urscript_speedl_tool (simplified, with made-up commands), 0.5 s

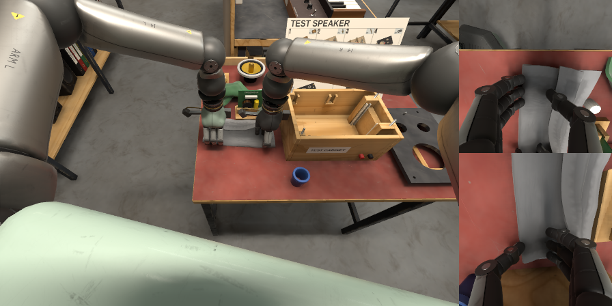R 123 575 423, 0 100 0, 2 0 100, 34, tips 0 -27 145, 23 25 147, 0 25 147, -23 25 147. L -50 577 437, -1 100 0, 6 0 100, 34, tips 0 27 145, 23 -25 147, 0 -25 147, -23 -25 147. Base. Camera 1403, 0 85 53, 100 0 0

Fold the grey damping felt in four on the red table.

right: speedl(in_tool([-0.001, 0.001, 0.013, 0.00, 0.00, 0.00]), a=5)
right: rq_move(185)
right: set_thumb([0.000, 0.000, 0.000])
right: set_index([0.000, 0.000, 0.000])
right: set_middle([0.000, 0.000, 0.000])
right: set_ring([0.000, 0.000, 0.000])
left: speedl(in_tool([0.000, 0.000, 0.013, 0.00, 0.00, 0.00]), a=5)
left: rq_move(184)
left: set_thumb([0.000, 0.000, 0.000])
left: set_index([0.000, 0.000, 0.000])
left: set_middle([0.000, 0.000, 0.000])
left: set_ring([0.000, -0.002, -0.002])
set_base([0.000, 0.000, 0.000])
